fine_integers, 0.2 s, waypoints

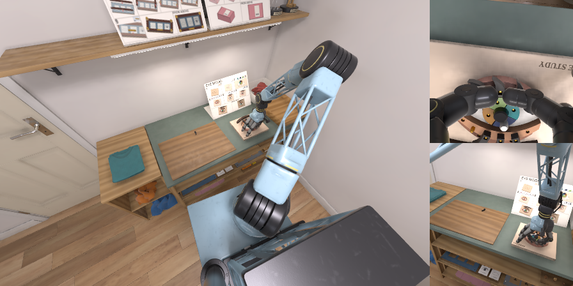R 622 -403 54, 0 -2 -100, -18 98 -2, 5, tips 0 -16 158, 30 98 175, 0 12 160, -30 94 177. Camera 9 177 904, 55 -21 -81, -36 -93 0
62238,-40346,5365,2790,-31234,260,467,0,-1633,15809,3034,9845,17515,0,1164,15982,-3034,9444,17659

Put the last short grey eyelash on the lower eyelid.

62230,-40335,5365,2789,-31231,259,0,0,-1283,15605,3034,9778,17523,0,764,15782,-3034,9409,17674
